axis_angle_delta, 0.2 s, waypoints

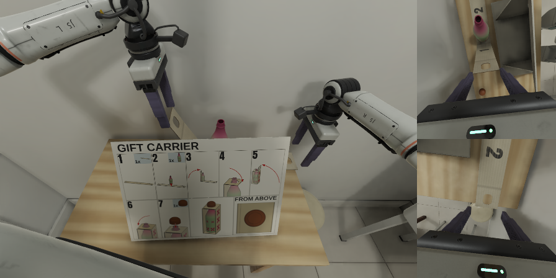R 609 -206 58, 0 0 -100, 97 25 0, 90. L 493 234 244, 2 -10 -100, -97 -24 0, 79. Base. Head 15 49. Camera 145 20 576, 64 17 -75, 26 -97 0

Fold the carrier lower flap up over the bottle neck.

right position: 0.0 0.0 0.0
left position: 0.3 -1.3 0.4; rotation: 0.98 0.19 -0.03 6.7; gripper: 7.7
base: 0.0 0.0 0.0
head: -0.2 -0.1
